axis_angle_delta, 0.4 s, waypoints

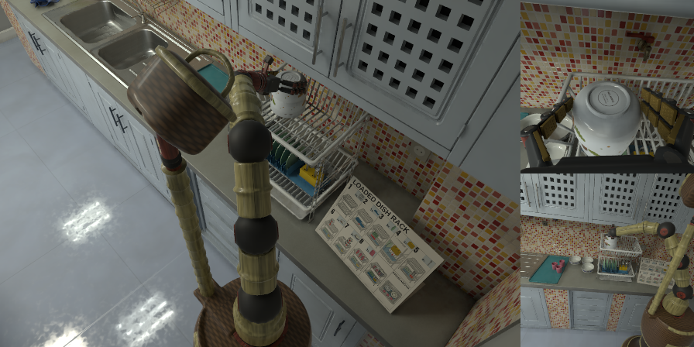R 670 522 466, 90 0 -44, 5 -99 11, 129. Base. Camera -232 -277 1424, 42 45 -79, 73 -68 0

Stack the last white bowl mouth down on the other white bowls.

position: 0.0 -0.1 -3.5; rotation: 0.53 -0.20 0.83 0.3; gripper: 13.2
base: 0.0 0.0 0.0
